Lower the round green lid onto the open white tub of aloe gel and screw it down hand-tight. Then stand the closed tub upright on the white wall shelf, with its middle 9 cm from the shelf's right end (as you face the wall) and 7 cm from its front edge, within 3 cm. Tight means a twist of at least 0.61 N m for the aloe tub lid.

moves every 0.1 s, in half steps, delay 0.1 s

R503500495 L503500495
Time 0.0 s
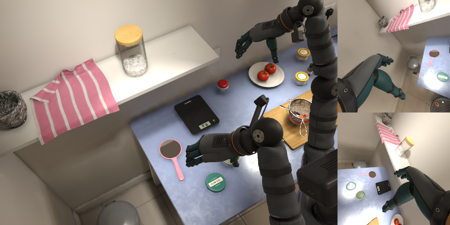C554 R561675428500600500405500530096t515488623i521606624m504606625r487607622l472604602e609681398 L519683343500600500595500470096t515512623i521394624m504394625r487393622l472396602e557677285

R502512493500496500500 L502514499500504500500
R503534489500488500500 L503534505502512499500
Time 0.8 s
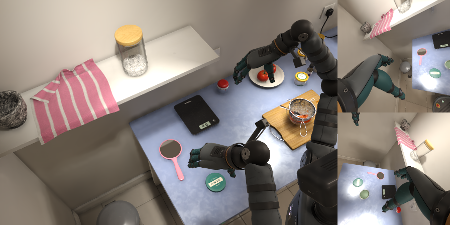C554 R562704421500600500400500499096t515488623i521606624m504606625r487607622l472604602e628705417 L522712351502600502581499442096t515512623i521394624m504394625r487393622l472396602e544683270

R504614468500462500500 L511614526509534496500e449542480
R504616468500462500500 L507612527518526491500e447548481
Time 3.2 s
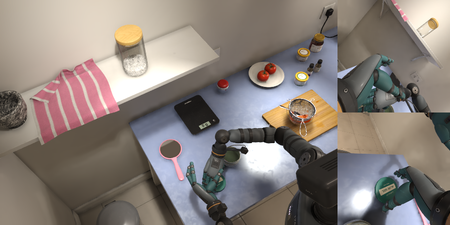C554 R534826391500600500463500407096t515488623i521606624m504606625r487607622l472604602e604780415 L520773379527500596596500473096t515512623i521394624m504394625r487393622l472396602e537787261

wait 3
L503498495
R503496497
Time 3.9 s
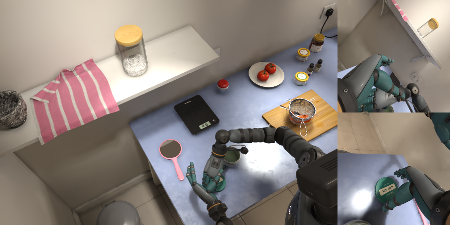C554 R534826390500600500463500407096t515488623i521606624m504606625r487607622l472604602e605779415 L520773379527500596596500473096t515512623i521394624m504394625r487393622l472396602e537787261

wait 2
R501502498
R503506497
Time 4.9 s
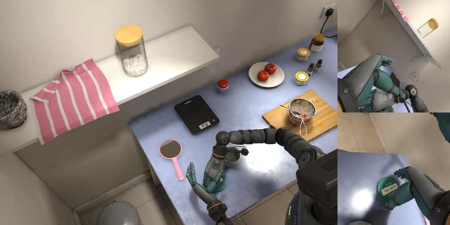C554 R535829390500600500463500407096t515488623i521606624m504606625r487607622l472604602e605781415 L520773379527500596596500473096t515512623i521394624m504394625r487393622l472396602e537787261

R501510498
R501510498
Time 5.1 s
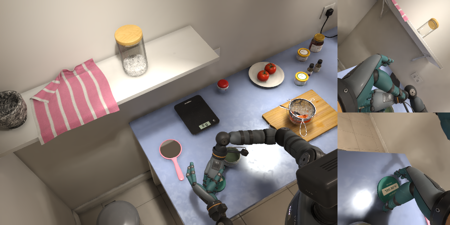C554 R535830390500600500463500407096t515488623i521606624m504606625r487607622l472604602e605781414 L520773379527500596596500473096t515512623i521394624m504394625r487393622l472396602e537787261

R501510498
R501510498
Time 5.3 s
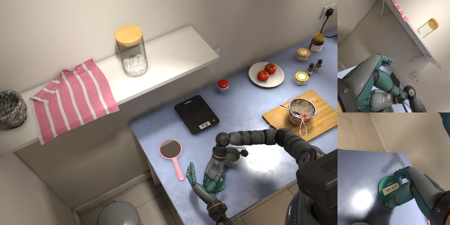C554 R535832390500600500463500407096t515488623i521606624m504606625r487607622l472604602e605781414 L520773379527500596596500473096t515512623i521394624m504394625r487393622l472396602e537787261

R501510498
R502510499
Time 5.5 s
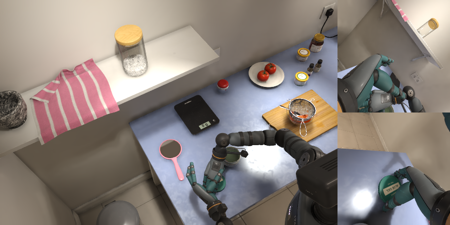C554 R535833390500600500463500407096t515488623i521606624m504606625r487607622l472604602e605782414 L520773379527500596596500473096t515512623i521394624m504394625r487393622l472396602e537787261

R502510499
R501498498
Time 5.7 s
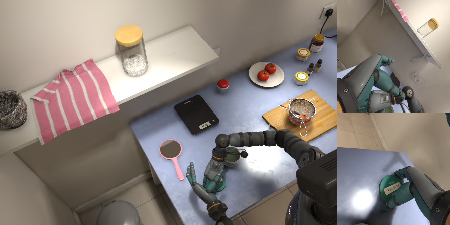C554 R535834390500600500463500407096t515488623i521606624m504607625r487607622l472604602e605782413 L520773379527500596596500473096t515512623i521394624m504394625r487393622l472396602e537787261

hold
hold
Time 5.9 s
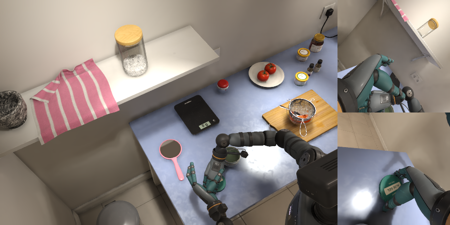C554 R535834390500600499463499407096t515488623i521606624m504607625r487607622l472604602e605782413 L520773379527500596596500473096t515512623i521394624m504394625r487393622l472396602e537787261

hold
hold
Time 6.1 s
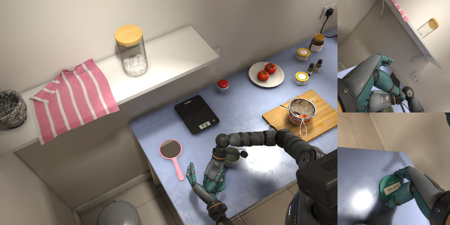C554 R535834390500600500463500407096t515488623i521606624m504607625r487607622l472604602e605782413 L520773379527500596596500473096t515512623i521394624m504394625r487393622l472396602e537787261

hold
Rt500503501i500497501m500496500r500497500l500498501
Rt500508501i500492501m500491500r500491500l500494503
Rt500512501i500489501m500488500r500488500l500492504
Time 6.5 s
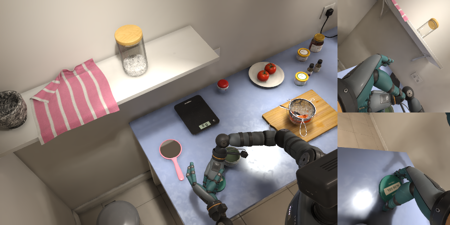C554 R535834390500600500463500407095t515492624i521601625m504602625r488602622l472601604e605782414 L520773379527500596596500473096t515512623i521394624m504394625r487393622l472396602e537787261

Rt500507502i500495501m500497501r500493500l500495503
Rt500524503i499488502m500496501r500497500
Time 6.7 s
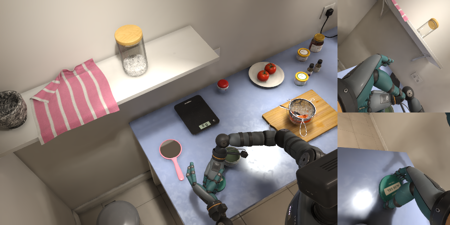C554 R535834390500600500463500407089t515494624i521598625m504598625r488595622l472597606e605782414 L520773379527500596596500473096t515512623i521394624m504394625r487393622l472396602e537787261

Rt502545500i499477502m500491501
Rt503554495i499470501m500486500
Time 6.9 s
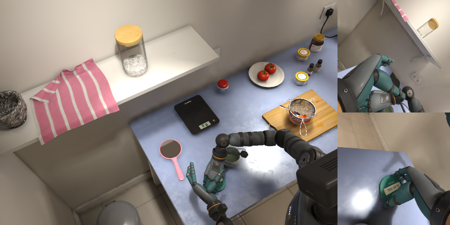C554 R535833390500600500463500407087t515497625i521599626m504599626r488595622l472596607e605782414 L520773379527500596596500473096t515512623i521394624m504394625r487393622l472396602e537787261

Rm500485500r500492500
Ri499469500m501484499l501500500
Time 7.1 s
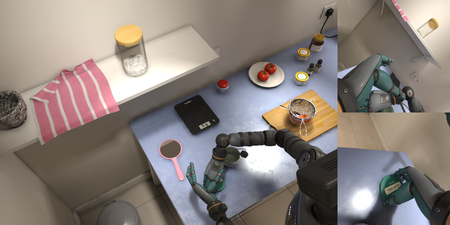C554 R535833390500600500463500407085t515499626i522598626m504599626r487594621l472596607e605782414 L520773379527500596596500473096t515512623i521394624m504394625r487393622l472396602e537787261

Rr501492501
Rt502551494r501496501
R502494499
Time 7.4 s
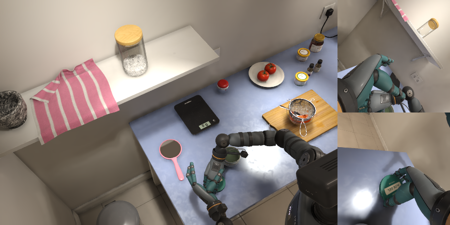C554 R535834390500600500463500407084t516499626i522598626m504599625r487594622l473595607e605782414 L520773379527500596596500473096t515512623i521394624m504394625r487393622l472396602e537787261

R504470501500498500500r501493500l499500500
R505440505501496502500
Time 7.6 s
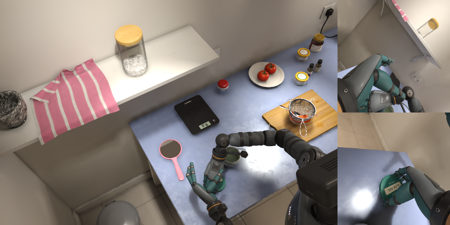C554 R535832390500600500463500407084t516499626i522598626m504599625r487594622l473595607e605781414 L520773379527500596596500473096t515512623i521394624m504394625r487393622l472396602e537787261

R511418511501492502500
R520410522500484500500
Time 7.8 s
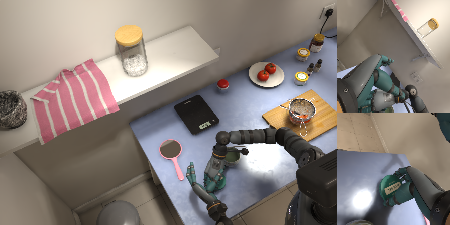C554 R535825391500600500465500406084t516499626i522598626m504599625r487594622l472594607e606778417 L520773379527500596596500473096t515512623i521394624m504394625r487393622l472396602e537787261

R535428547500472500500
R549456568502462499500
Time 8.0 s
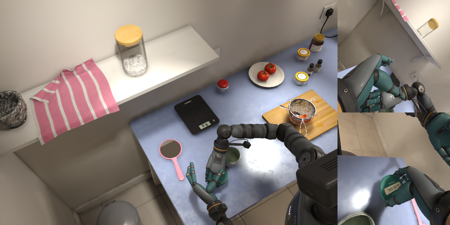C554 R538815395499600500473500404084t516499626i522598626m504599625r487594622l472594608e606773420 L520773379527500596596500473096t515512623i521394624m504394625r487393622l472396602e537787261

R552480573502460499500
R549494568500462500500
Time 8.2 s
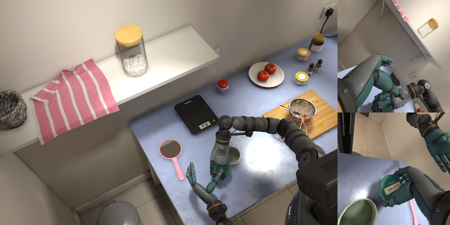C554 R543811403499600501487500401084t516499626i522598626m504599625r487594622l472594608e607770422 L520773379527500596596500473096t515512623i521394624m504394625r487393622l472396602e537787261

R545502559499468498500
R538506550501474498500e500480508
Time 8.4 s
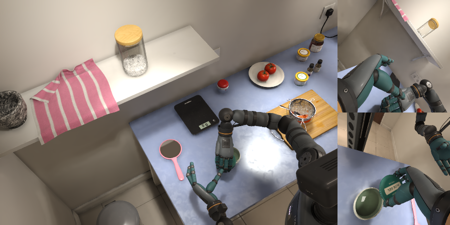C554 R547811409499600500498500400084t516499626i522598626m504599625r487594622l472594608e608769422 L520773379527500596596500473096t515512623i521394624m504394625r487393622l472396602e537787261

R532508541502480499500t501551494i498469500r501494500e501478510
R524508529502486499500e500486506
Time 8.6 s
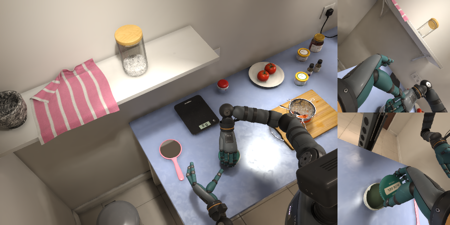C554 R552812415500600500508500400084t516499626i522598626m504599625r487594622l472594607e608766423 L520773379527500596596500473096t515512623i521394624m504394625r487393622l472396602e537787261

R514504513
Rt500550494r501495501
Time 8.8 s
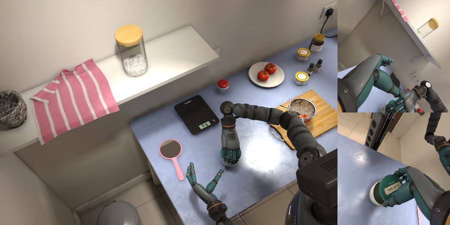C554 R554813419500600500514500401084t516499626i522598626m504599625r487594621l472594607e609764424 L520773379527500596596500473096t515512623i521394624m504394625r487393622l472396602e537787261

R501500498
R501500498500500500500
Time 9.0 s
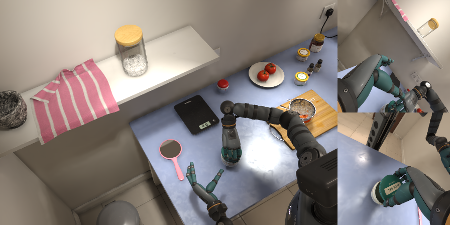C554 R555813419500600500514500401084t515499626i522598626m504599625r487594622l472594607e609764424 L520773379527500596596500473096t515512623i521394624m504394625r487393622l472396602e537787261

Rr502492500
hold
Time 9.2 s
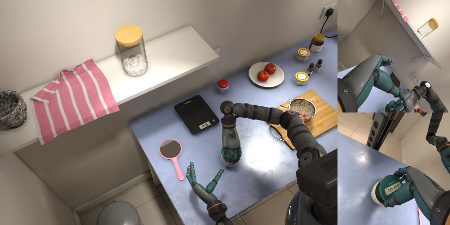C554 R555813419500600500515500401084t514499626i522598626m504599625r487594622l472594607e609764424 L520773379527500596596500473096t515512623i521394624m504394625r487393622l472396602e537787261

hold
R501504498502500499500
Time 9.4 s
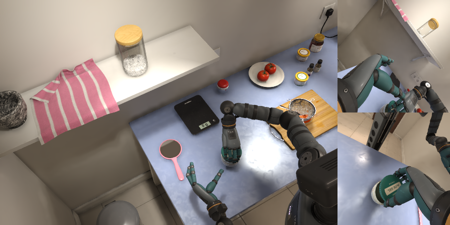C554 R555813419500600500515500401084t514498626i522597626m504599625r488594622l472594607e609764424 L520773379527500596596500473096t515512623i521394624m504394625r487393622l472396602e537787261

R501508498505500497500
R502510499505500497500
